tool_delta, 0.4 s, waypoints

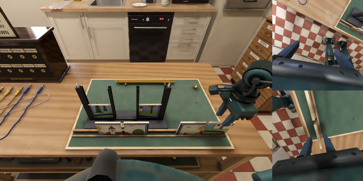R 326 423 275, 0 100 0, 0 0 100, 35. L -420 209 128, 0 100 0, 98 0 19, 110. Base. Head -11 45. Camera 1344, 0 71 71, 100 0 0

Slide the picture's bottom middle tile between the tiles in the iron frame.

R500501537499501499500 L500500500 B500500500 E501500
